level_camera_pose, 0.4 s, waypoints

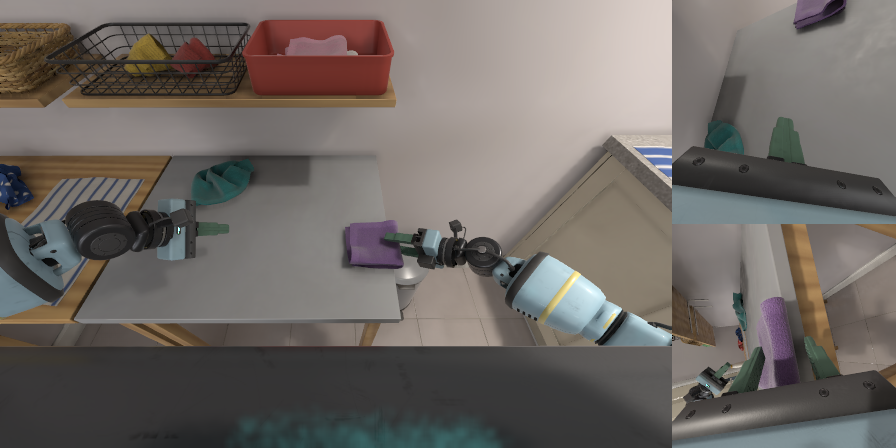R 151 568 379, -79 42 45, 47 88 1, 56. L -254 462 347, 51 68 52, 0 61 -79, 0. Base. Head 0 52. Camera 581, 0 79 62, 100 0 0
R538642345421542545547588501056 L437616337551568552500561421000 B500500500 E500500

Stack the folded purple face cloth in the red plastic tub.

R538641345421542545547588501035
